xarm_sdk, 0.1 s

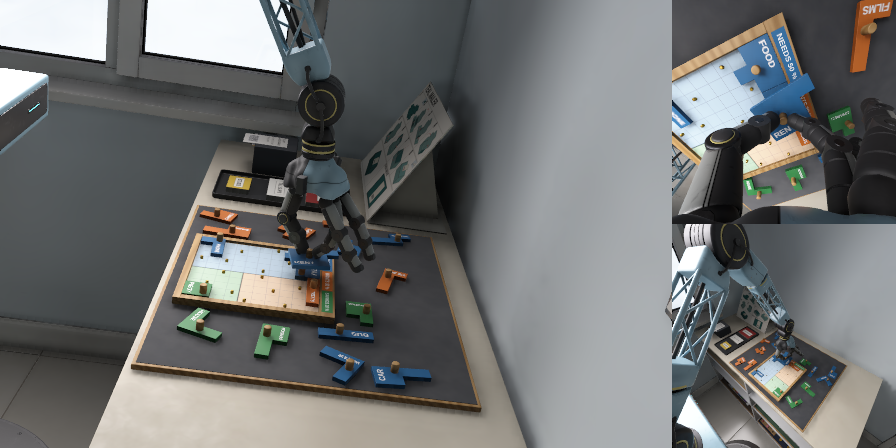R 692 125 91, 7 -2 -100, 89 -45 7, 9, tips 0 -18 176, 30 106 171, 0 14 178, -30 108 170. Base. Camera 622 -1199 706, 8 92 -39, 99 -2 15
arm.set_servo_cartesian([692.0, 124.6, 91.2, 175.9, -1.0, 63.5])
arm.set_gripper_position(49)
arm.move_thumb(0.0, -17.7, 175.8)
arm.move_index(30.3, 105.8, 170.8)
arm.move_middle(0.0, 14.4, 178.1)
arm.move_ring(-30.3, 108.2, 170.1)
base.move(0.0, 0.0, 0.0)

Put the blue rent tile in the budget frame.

arm.set_servo_cartesian([663.9, 141.4, 91.0, 176.1, -0.3, 42.5])
arm.set_gripper_position(0)
arm.move_thumb(0.0, -14.2, 173.9)
arm.move_index(30.3, 105.7, 170.9)
arm.move_middle(0.0, 7.8, 175.8)
arm.move_ring(-30.3, 114.7, 165.1)
base.move(0.1, 0.0, 0.0)
